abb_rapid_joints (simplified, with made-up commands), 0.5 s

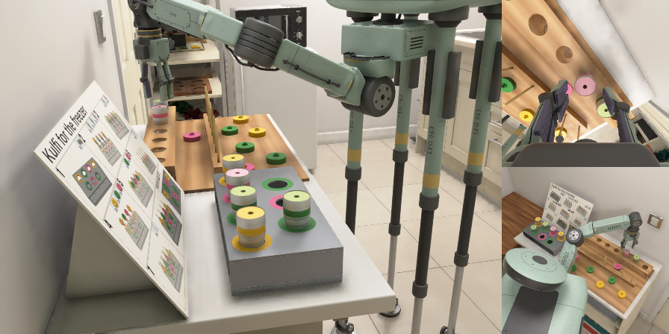R joints 4 116 85 68 67 104 82, 657 -383 1013, 0 1 -100, 37 -93 -1, 60. Torso joints 578. Base. Camera 1209 808 1296, -54 -75 -37, -80 60 -4
MoveAbsJ [3.8,116.4,84.7,68.4,66.7,104.3,82.1], v10, fine, tool0;
g_MoveTo 59.6;
Set_torso [578.0];
Set_base [0.0,0.0,0.0];

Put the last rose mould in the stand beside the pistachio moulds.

MoveAbsJ [2.1,113.8,85.7,73.2,68.1,101.0,80.2], v80, fine, tool0;
